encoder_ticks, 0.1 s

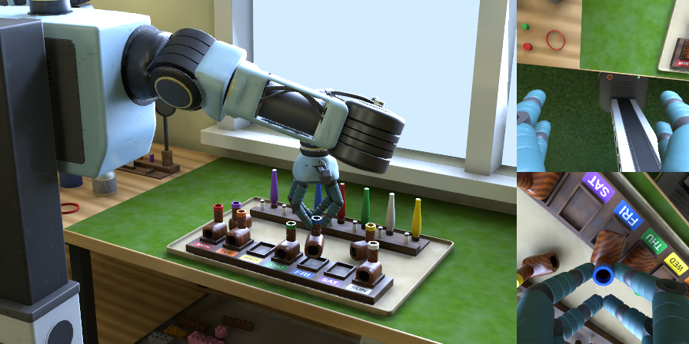R joints 31 69 -47 117 -112 86 95, 393 -306 883, 0 0 -100, -60 80 0, 13, tips 19 -14 130, 19 15 130, -19 7 127, -19 -7 128. L joints 94 61 -76 136 -75 101 -14, 323 181 1087, 0 0 -100, 0 -100 0, 112, tips 19 66 131, 19 -66 131, -19 -66 131, -19 66 131. Torso joints 738. Base. Camera -828 -816 1439, 84 43 -33, 46 -89 -1
2401,2838,1512,3384,769,3024,3127,13,19,-14,130,19,15,130,-19,7,127,-19,-7,128,3122,2748,1184,3598,1190,3195,1893,112,19,66,131,19,-66,131,-19,-66,131,-19,66,131,738,0,0,2048

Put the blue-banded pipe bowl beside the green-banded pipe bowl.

2375,2860,1529,3389,775,3009,3301,0,19,-7,128,19,4,126,-19,6,127,-19,-6,127,3122,2748,1184,3598,1190,3195,1893,112,19,66,131,19,-66,131,-19,-66,131,-19,66,131,738,0,0,2048
